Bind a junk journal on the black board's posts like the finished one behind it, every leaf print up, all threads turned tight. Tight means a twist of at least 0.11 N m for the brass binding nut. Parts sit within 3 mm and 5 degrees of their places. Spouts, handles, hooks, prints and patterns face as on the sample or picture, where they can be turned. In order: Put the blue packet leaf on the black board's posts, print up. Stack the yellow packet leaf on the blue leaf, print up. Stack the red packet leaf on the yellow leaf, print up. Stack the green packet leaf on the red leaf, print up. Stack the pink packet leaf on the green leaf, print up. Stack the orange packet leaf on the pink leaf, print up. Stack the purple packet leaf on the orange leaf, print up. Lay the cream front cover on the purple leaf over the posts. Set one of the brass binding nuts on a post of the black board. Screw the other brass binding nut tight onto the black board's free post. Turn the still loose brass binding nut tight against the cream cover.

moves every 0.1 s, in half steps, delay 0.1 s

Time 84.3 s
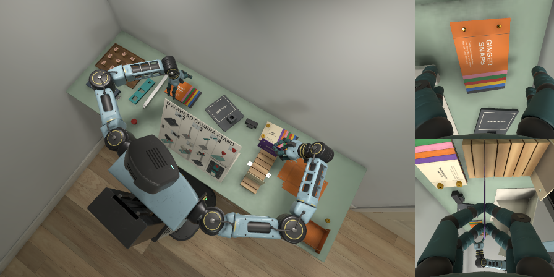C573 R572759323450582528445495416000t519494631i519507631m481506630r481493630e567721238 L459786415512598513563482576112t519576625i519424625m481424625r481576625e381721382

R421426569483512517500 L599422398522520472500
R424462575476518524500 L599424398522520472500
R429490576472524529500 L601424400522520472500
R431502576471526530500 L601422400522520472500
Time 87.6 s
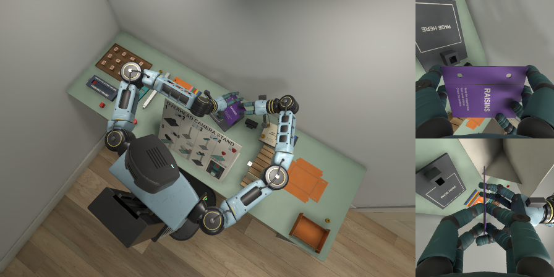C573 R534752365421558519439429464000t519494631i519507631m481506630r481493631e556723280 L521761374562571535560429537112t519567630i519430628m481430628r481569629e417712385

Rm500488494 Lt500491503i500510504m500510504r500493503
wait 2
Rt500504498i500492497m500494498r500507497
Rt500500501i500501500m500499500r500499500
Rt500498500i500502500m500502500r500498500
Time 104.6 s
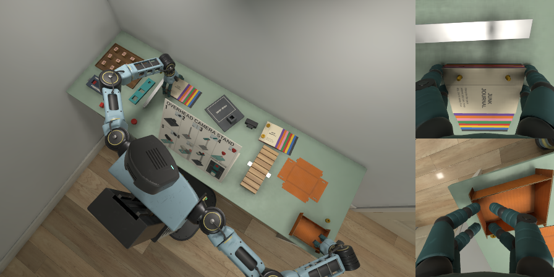C573 R622791215506600506434500575012t519486631i519515632m481514631r481485631e546725193 L442808430499600500556501583112t519566631i519431630m481431630r481567631e388725384

L497500497
L498500499
hold
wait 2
Rt500488500i500511499m500512500r500489500 Lt500497501i500506502m500505502r500497501
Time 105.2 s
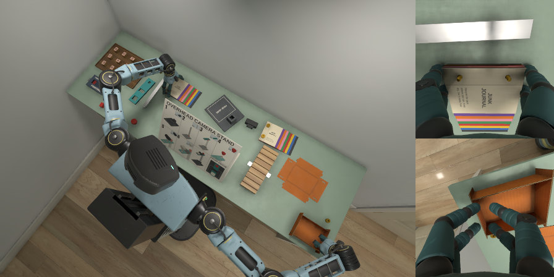C573 R622791214506600506434500575012t519486631i519515632m481514631r481485631e546725193 L442808430499600500556501583112t519566631i519431630m481431630r481567631e388725384

Lt500501500i500501500m500501500r500501500
Lt500502499i500498499m500498499r500502499
Lt500504499i500496498m500496498r500504498
Ri500502500 Lt500509494i500491494m500491494r500508494
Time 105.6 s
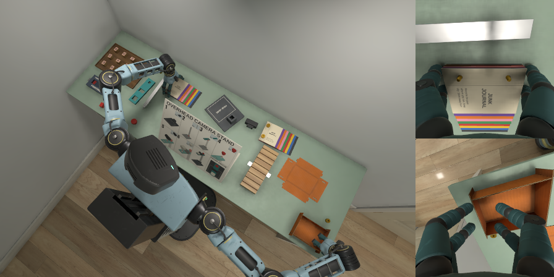C573 R622791215506600506434500575034t519474631i519525631m481525631r481475631e546725193 L442808430499600500556501583112t519569630i519428628m481429629r481570629e388725384

Rr500499500 Li500493495m500493495r500507495
Lt500505497i500497498m500497498r500504497
Lt500501499
Li500501501
Lt500499500m500501500
Li500501500
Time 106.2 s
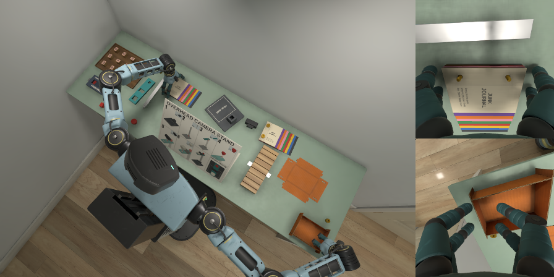C573 R622791215506600506434500575035t519474631i519526631m481526631r481474631e546725193 L442808430499600500556501583112t519576625i519424625m481424625r481576625e388725384

hold
L497492500
L497482500
L498466499
L498450499
L498436499
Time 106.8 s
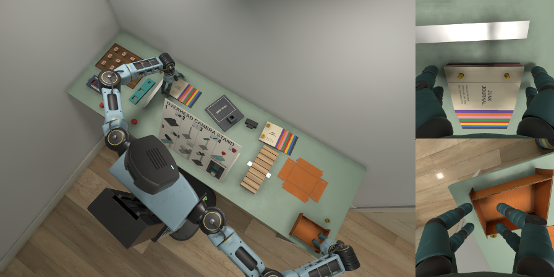C573 R622791215506600506434500575035t519474631i519526631m481526631r481474631e546725193 L442805430499600500556500583112t519576625i519424625m481424625r481576625e387724384

L497428500
L498438499
L498460499
hold
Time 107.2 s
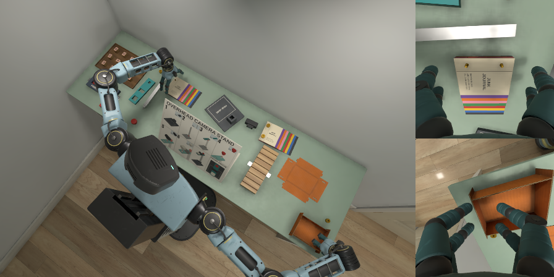C573 R622791214506600506434500575035t519474631i519526631m481526631r481474631e546725193 L442794430500600500556500583112t519576625i519424625m481424625r481576625e384721383

L497494500
hold
hold
hold
hold
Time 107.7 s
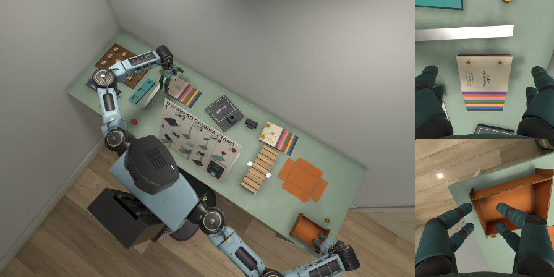C573 R622791215506600506434500575035t519474631i519526631m481526631r481474631e546725193 L442793430499600500556500583112t519576625i519424625m481424625r481576625e384721383

B503496505
B510487520
L501500498 B518475537
B524468546
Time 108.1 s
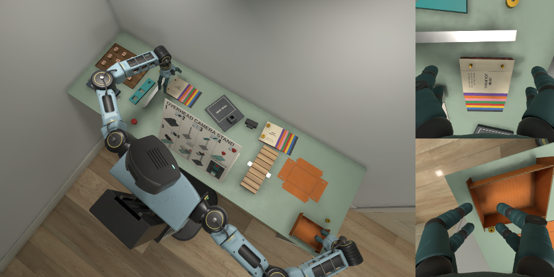C573 R631790225506600506430500571035t519474631i519526631m481526631r481474631e556725199 L438793429500600500551500586112t519576625i519424625m481424625r481576625e385721379

B523470544
B516479531
hold
hold
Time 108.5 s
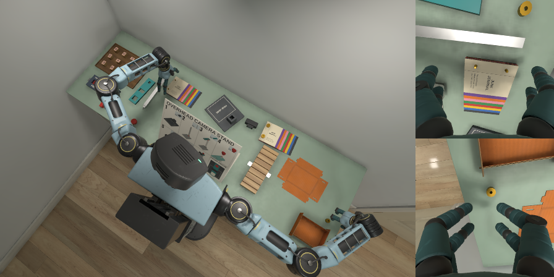C573 R648792243504600506424499565035t519474631i519526631m481526631r481474631e574725209 L437793428499600500543501590112t519576625i519424625m481424625r481576625e386721373

hold
hold
hold
hold
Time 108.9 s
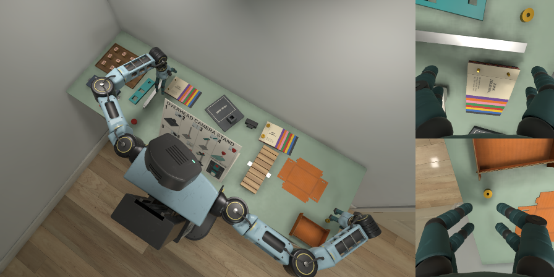C573 R646791242505600506424500565035t519474631i519526631m481526631r481474631e573725209 L436793428499600500543501590112t519576625i519424625m481424625r481576625e386721373

hold
hold
hold
hold
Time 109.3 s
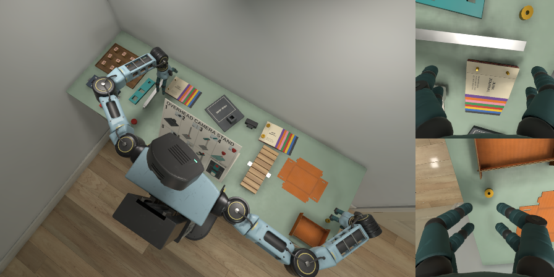C573 R646791242505600506424500565035t519474631i519526631m481526631r481474631e573725209 L436793428499600500543500590112t519576625i519424625m481424625r481576625e386721373

hold
R495526503
R491554508
R488574511
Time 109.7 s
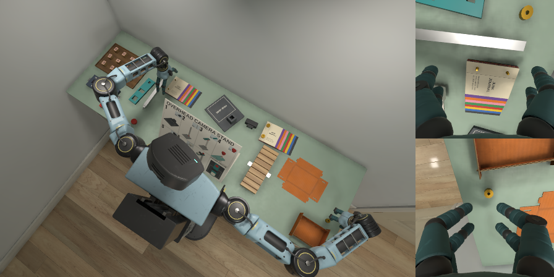C573 R646795242505600506424500565035t519474631i519526631m481526631r481474631e574725210 L436793428499600500543501590112t519576625i519424625m481424625r481576625e386721373

R491578511
R492568506501500498500
R496552502
R497530497
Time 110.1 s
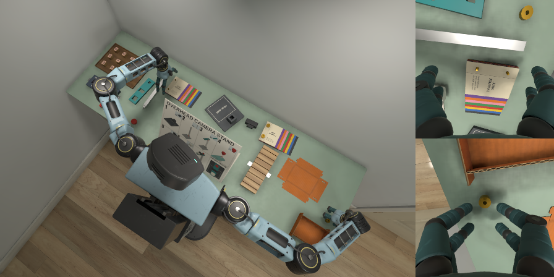C573 R645806244505600506424500565035t519474631i519526631m481526631r481474631e576725212 L436793428499600500543501590112t519576625i519424625m481424625r481576625e386721373

hold
hold
hold
hold
R497498500t500512500i500489500m500488500r500512500
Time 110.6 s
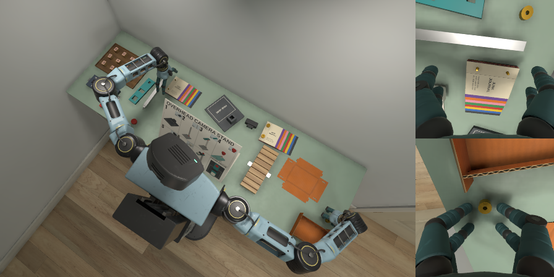C573 R645808244505600507424500565035t519474631i519526631m481526631r481474631e576725212 L436793428499600500543501590112t519576625i519424625m481424625r481576625e386721373

R496498502498500499500
Rt500508500i500489500m500489500r500508500
Rt500505498i500493498m500493498r500508497
Rt500510495i500485494m500486494r500515493
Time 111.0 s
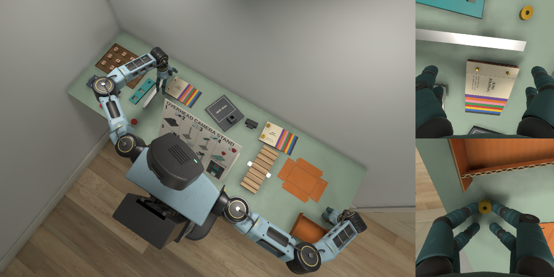C573 R644808244506600506424501565017t519484631i519517631m481514631r481485631e576725212 L436793428499600500543501590112t519576625i519424625m481424625r481576625e386721373

R498496499t500517492i500477488m500480489r500523488
R498486499i500476488m500482490
R500472500t500516494i500475488r500514493
R502448504m500486493
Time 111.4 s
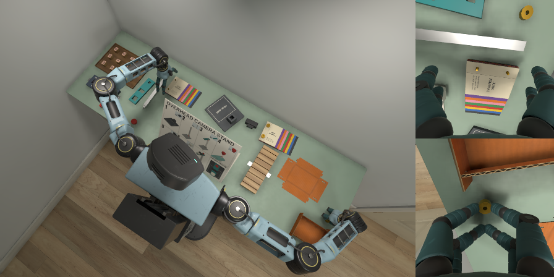C573 R644807244506600506424501565014t519485630i519516631m481506627r481495627e575725212 L436793428499600500543501590112t519576625i519424625m481424625r481576625e386721373

R500428516500496500500
R479422543500474500500t500516493
R454428574500446500500
R430440596500418500500e492500493
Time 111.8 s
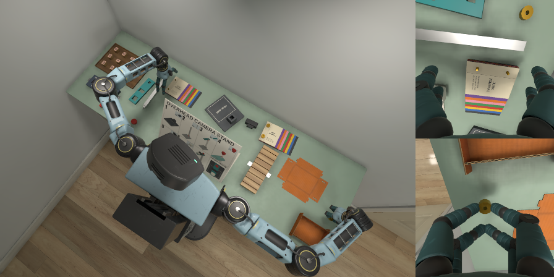C573 R642795250505600507417501555014t519486630i519516631m481506627r481495627e574724210 L436793428499600500543501590112t519576625i519424625m481424625r481576625e386721373

R414452605500400500500e496502499
R401466605499388502500e499506502
R391478601500384503500
R383490594500380503500
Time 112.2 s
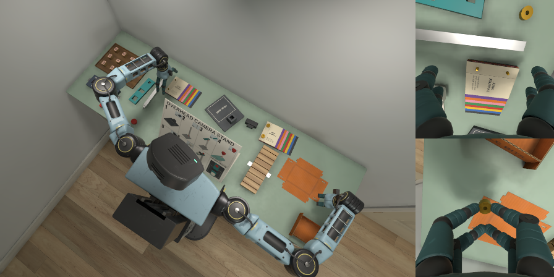C573 R627789267501600507400501499014t519486630i519516631m481506627r481495627e573724209 L436793428499600500543501590112t519576625i519424625m481424625r481576625e386721373

R377494592500378503500
R374498589500376503500
R373498588500376503500
R375500585500374503500
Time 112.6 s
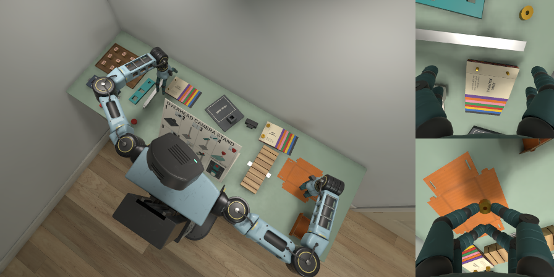C573 R608788282496600505423500436014t519486630i519516631m481506627r481495627e575724212 L436793428499600500543501590112t519576625i519424625m481424625r481576625e386721373

R381500582500376503500
R392500573500388503500
R409500559500406503500
R440498538503436503500
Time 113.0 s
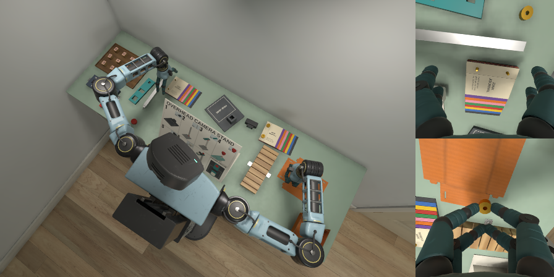C573 R590788295493600501478499403014t519486630i519516631m481506627r481495627e580724220 L436793428499600500543501590112t519576625i519424625m481424625r481576625e386721373

hold
R488500505
hold
hold
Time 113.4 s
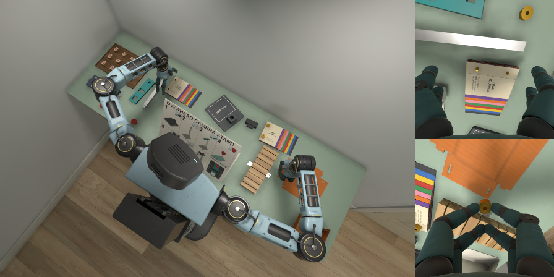C573 R586788297492600501492500400014t519486630i519516631m481506627r481495627e581724221 L436793428499600500543500590112t519576625i519424625m481424625r481576625e386721373

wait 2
R498498499 L498498499
R498490499e502492504 L498490499e502490501
R498476499e502476504 L498476499e502476501
R498458499e502460504 L498458499e502460501
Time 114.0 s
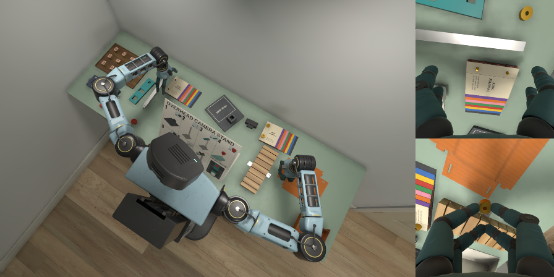C573 R586787298492600501492500400014t519486630i519516631m481506627r481495627e581723221 L436792428499600500543501590112t519576625i519424625m481424625r481576625e386720373

R500442497e502450504 L500442497e502448501
R500434497e500446503 L500434497e500444500
R500438497e502446504 L500438497e502444501
R498440499i500474487e502446504 L498440499e502446501
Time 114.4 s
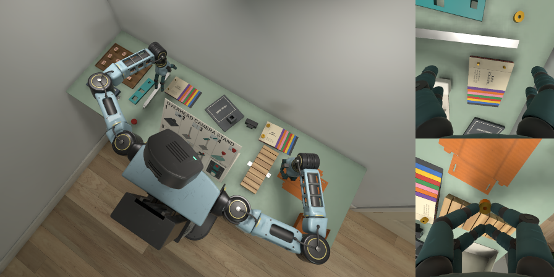C573 R586777297492600501492500400014t519486630i519516631m481506627r481495627e581715221 L436782428499600500543500590112t519576625i519424625m481424625r481576625e385711373

R498444499e502446504 L498444499e502446501
R498446499e502446504 L498446499e502446501
R498446499e502446504 L498446499e502446501
R498450499e502446504 L498450499e503448503
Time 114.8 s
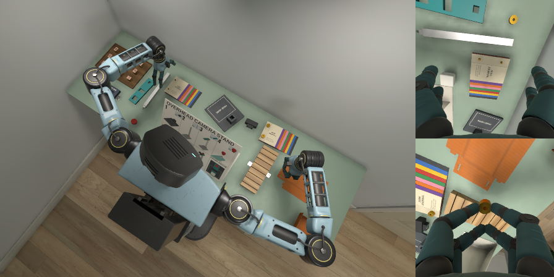C573 R586768298492600501492500400014t519486630i519516631m481506627r481495627e581706221 L436773428499600500543501590112t519576625i519424625m481424625r481576625e385702373

R498460499e503450505 L498460499e505452504
hold
hold
hold
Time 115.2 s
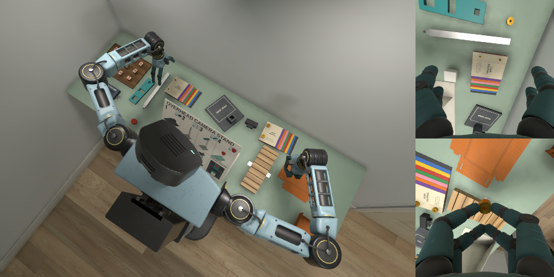C573 R586763297492600501492500400014t519486630i519516631m481506627r481495627e581699222 L436768428499600500543501590112t519576625i519424625m481424625r481576625e386696373

hold
B500501500
B502507503
B506518507
R496496502498500499500 L496502502 B509530512
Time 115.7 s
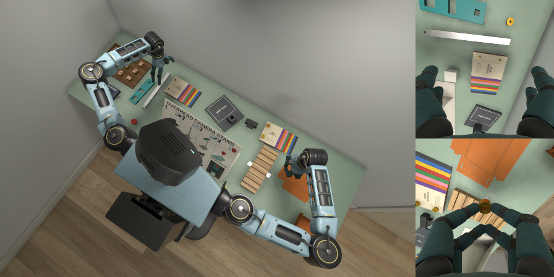C573 R585763299491600501493500400014t519486630i519516631m481506627r481495627e579699225 L434768429499600500543500590112t519576625i519424625m481424625r481576625e382696375

B512541517
B515550520
B517556522
B517559524
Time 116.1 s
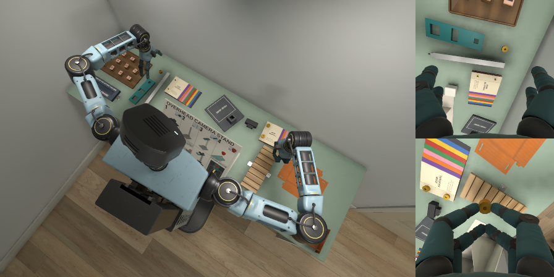C573 R569763321492600500498500400014t519486630i519516631m481506627r481495627e567699249 L412768443499600500538501593112t519576625i519424625m481424625r481576625e361696386

Rt500515494 B517560525
B517559524
B516556523
B514550520
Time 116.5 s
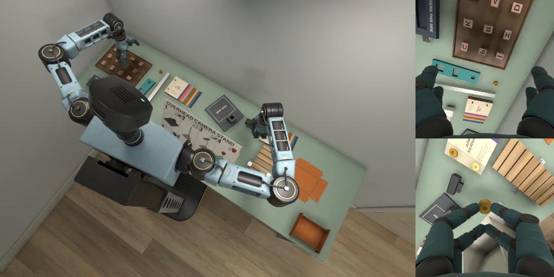C573 R546763349492600499505500400014t519485630i519516631m481506627r481495627e549699276 L380768458500600500531501595112t519576625i519424625m481424625r481576625e334696398

B512541517
B509531513
B506519508
B503508503
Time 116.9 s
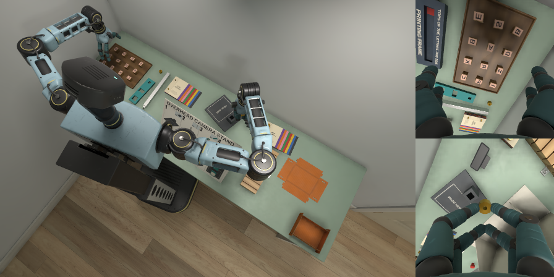C573 R530763366492600498510499401014t519485630i519516631m481506627r481495627e538699290 L358769467500600499526501596112t519576625i519424625m481424625r481576625e319696404

hold
hold
hold
hold
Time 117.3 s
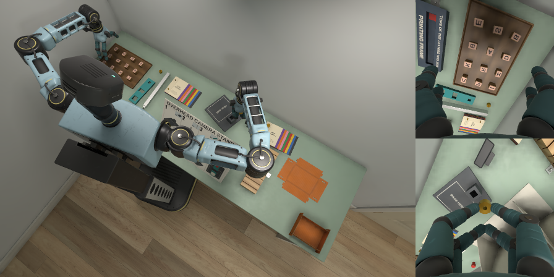C573 R530763366492600499510500401014t519485630i519516631m481506627r481495627e538699290 L359768467499600500526500597112t519576625i519424625m481424625r481576625e319696404

hold
hold
hold
hold
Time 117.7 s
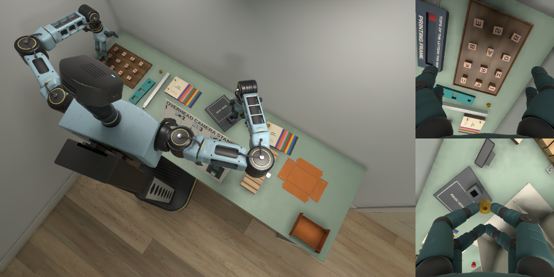C573 R530763366492600499511500401014t519485630i519516631m481506627r481495627e538699291 L358768467500600500526501597112t519576625i519424625m481424625r481576625e319696404

R474508509500470500500
R445516524500438500500
R416526538500406500500
R400532548500384500500
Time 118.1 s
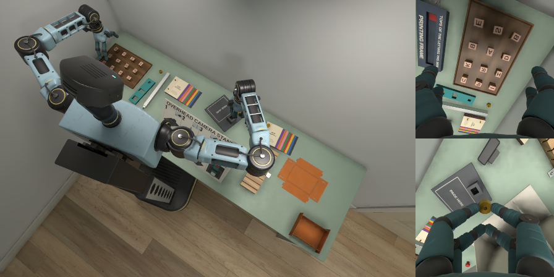C573 R525765368493600497530499405014t519485630i519516631m481506627r481495627e540700296 L358768467499600500526500597112t519576625i519424625m481424625r481576625e319696404

R393536553500372500500
R392536557502368501500e498520621
R394536561502366501500e489516628
R394536564502366501500
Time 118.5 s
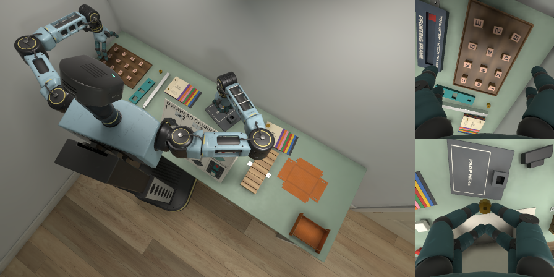C573 R508771378496600492585499448014t519485630i519516631m481506627r481495627e540703315 L358768467499600500526501597112t519576625i519424625m481424625r481576625e319696404

R396536568502366501500
R396536571502366501500
R395536575502366501500
R395538578502366501500
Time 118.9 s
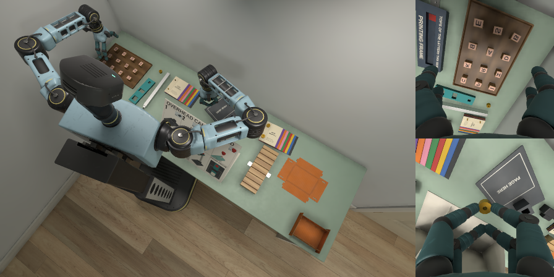C573 R491777390502600491597500522014t519485630i519516631m481506627r481495627e534707337 L358768467499600500526501597112t519576625i519424625m481424625r481576625e319696404

R392538581502366501500
R391538585502366501500
R388538588502366501500
R388542588503366500500
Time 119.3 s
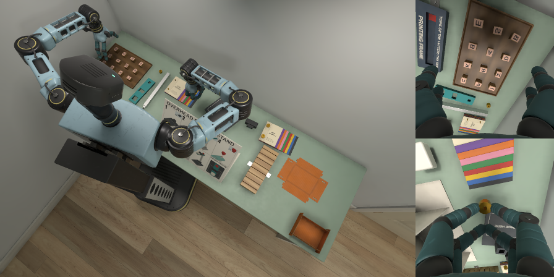C573 R474784404507600495555501584014t519485630i519516631m481506627r481495627e520711356 L358768467499600500526500597112t519576625i519424625m481424625r481576625e318696404

R387548587503368500500
R388554583502372501500
R393556577502382501500
R405550569503398503500i500473486
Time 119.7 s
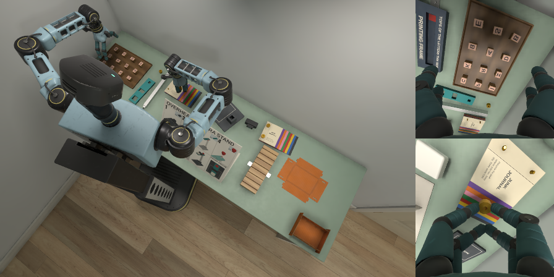C573 R455792418509600500483501599014t519485630i519516631m481506627r481495627e501715369 L358768467500600500526500597112t519576625i519424625m481424625r481576625e318696404

R424540553504424501500
R446528538504448501500
R470516522504470501500
hold
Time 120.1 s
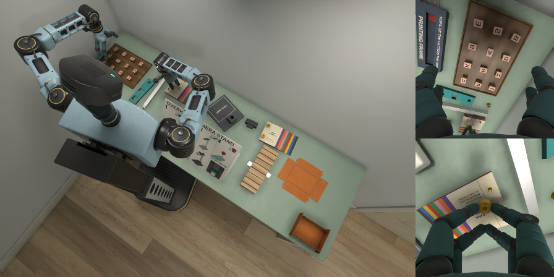C573 R442799427507600504444501583014t519485630i519516631m481506627r481495627e488718373 L358768467500600500526501597112t519576625i519424625m481424625r481576625e318696404

R497502503502496501500
R501500498
hold
hold
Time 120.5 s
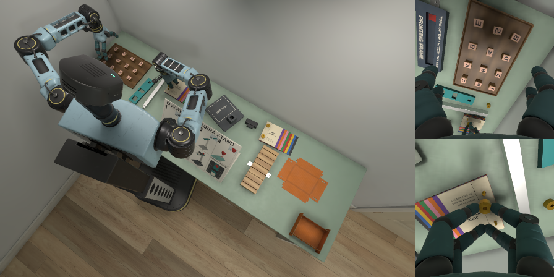C573 R441799428507600505441500581014t519485630i519516631m481506627r481495627e487718373 L358768467500600500526501597112t519576625i519424625m481424625r481576625e319696404

hold
hold
R505498497
hold
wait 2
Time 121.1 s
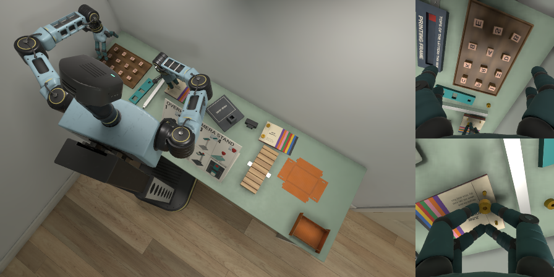C573 R442799428507600505441500581014t519485630i519516631m481506627r481495627e488718373 L358768467500600500526501597112t519576625i519424625m481424625r481576625e319696404

hold
R491502489
R480504480
R480506480
R488504487
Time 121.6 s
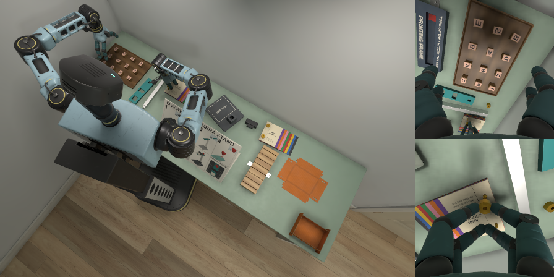C573 R440800427507600505441500581014t519485630i519516631m481506627r481495627e487719373 L358768467500600500526501597112t519576625i519424625m481424625r481576625e319696404

R495506493
R500506497
R501508498
R500508497
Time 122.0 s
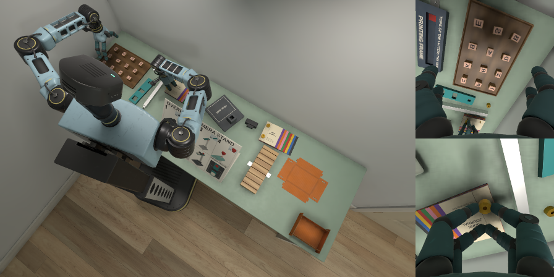C573 R439801426507600505441500581014t519485630i519516631m481506627r481495627e487719373 L358768467500600500526501597112t519576625i519424625m481424625r481576625e319696404

R500510497
R501510496
hold
hold
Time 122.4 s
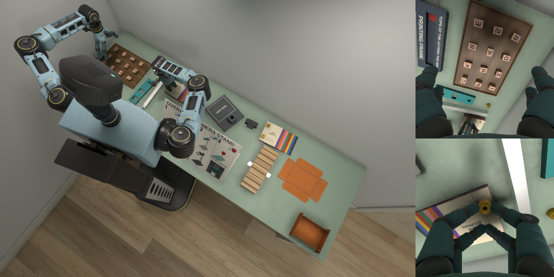C573 R439803426507600505441500581014t519485631i519516631m481506627r481495627e486720372 L358768467500600500526501597112t519576625i519424625m481424625r481576625e319696404

R501500498
hold
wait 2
R504498493500548500500
R508498485500598500500
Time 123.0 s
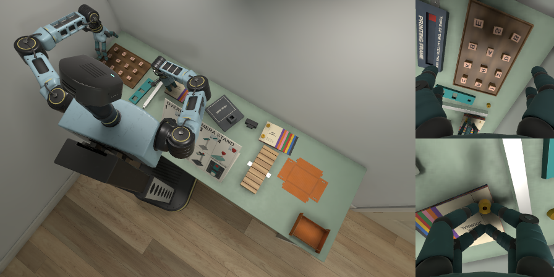C573 R439803426507600505445500584014t519485631i519515630m481506627r481495627e486720372 L358768467500600500526501597112t519576625i519424625m481424625r481576625e319696404

R507498480500636500500
R504498477500650500500
R498498475500654500500
R494498476500654500500
